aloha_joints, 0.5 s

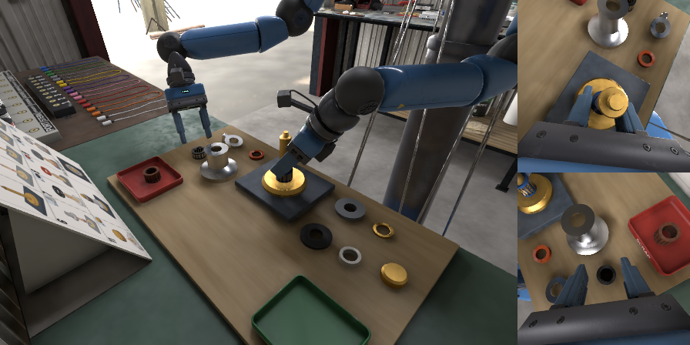R joints 29 26 62 34 -93 81, 567 -338 73, 19 54 -82, 94 -34 0, 53. L joints -26 11 83 25 -70 133, 505 -94 76, 20 -54 -82, -94 -35 0, 37. Torso joints 806. Base. Camera 886 257 441, -53 -60 -60, -73 68 -3
[-0.460, 0.193, 1.457, 0.437, -1.214, 2.321, 0.39, 0.500, 0.446, 1.077, 0.602, -1.620, 1.418, 0.57, 0.806, 0.000, 0.000, 0.000]

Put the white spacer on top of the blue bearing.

[-0.439, 0.166, 1.521, 0.440, -1.254, 2.317, 0.55, 0.500, 0.445, 1.080, 0.602, -1.622, 1.419, 0.57, 0.806, 0.000, 0.000, 0.000]
